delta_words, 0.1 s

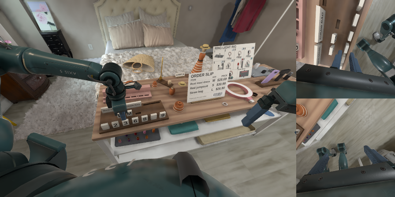R 323 240 142, 0 100 0, 96 0 -29, 110. L -114 384 290, 0 100 1, 29 1 -96, 24. Base. Head 17 44. Camera 1143, 0 70 72, 100 0 0

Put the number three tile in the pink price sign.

R right 0 L right 1 down 15 near 2 cw 3 B500500500
